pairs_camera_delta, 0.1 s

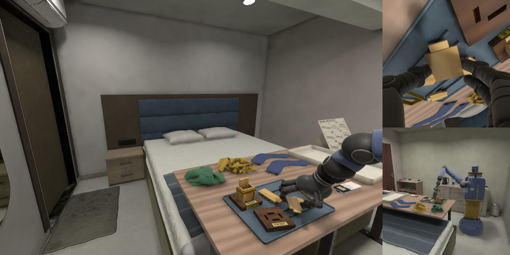R 453 319 682, -9 72 68, -87 -40 30, 53, tips 0 -36 176, 15 34 179, -15 44 178. Base. Head -32 13. Camera 525, 0 -98 -22

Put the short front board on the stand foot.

position x=-2 y=-6 z=+0 rotation rx=+11.4 ry=-9.2 rz=-2.5 grip=-15 thumb thumb_x=+0 thumb_y=+11 thumb_z=-3 index index_x=+0 index_y=-17 index_z=-5 middle middle_x=+0 middle_y=+0 middle_z=+0 | base forward=+0 left=+0 turn_left=+0.0
